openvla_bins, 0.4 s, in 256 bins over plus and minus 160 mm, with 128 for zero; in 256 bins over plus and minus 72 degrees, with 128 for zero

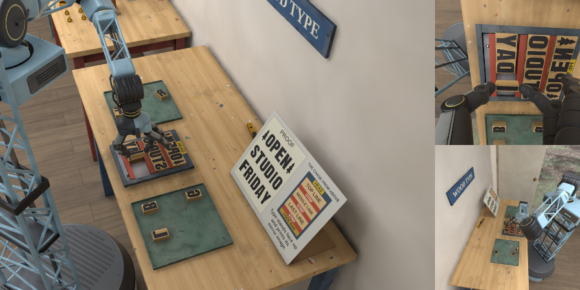R -288 19 1645, -3 70 71, 92 -25 29, 47, tips 0 -37 176, 30 111 167, 0 34 178, -30 111 167. Base. Camera 2139, 5 -71 -71

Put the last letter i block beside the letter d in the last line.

125 133 138 128 127 127 55 128 128 128 128 128 128 128 128 128 128 128 128 128 128 128
